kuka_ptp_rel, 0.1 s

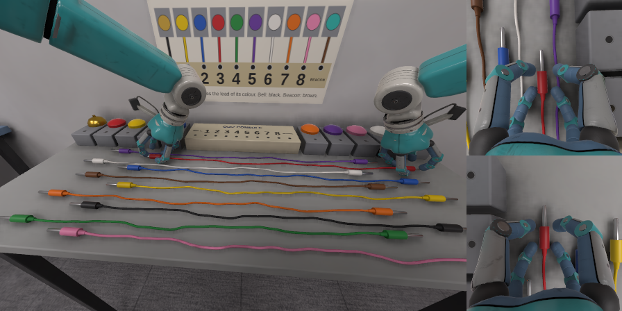R joints 74 52 -102 78 70 -80 -81, 497 -443 20, -4 -56 -83, -66 64 -40, 33, tips 0 -24 123, 23 0 123, 0 22 123, -22 0 123. L joints 84 18 -110 54 83 -81 -83, 550 217 19, 7 56 -83, 77 50 40, 32, tips 0 24 123, 24 0 123, 0 -22 122, -22 0 122. Torso joints 430. Base. Head 0 35. Camera 164 0 279, 82 0 -57, 0 -100 0

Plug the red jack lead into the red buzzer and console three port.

R: PTP_REL {A1 -0.08, A2 -0.09, A3 0.00, A4 -0.13, A5 -0.03, A6 0.07, A7 -0.01}
R: GRIP(34.3)
L: PTP_REL {A1 0.02, A2 0.02, A3 0.01, A4 0.06, A5 0.00, A6 -0.02, A7 0.03}
L: GRIP(34.3)
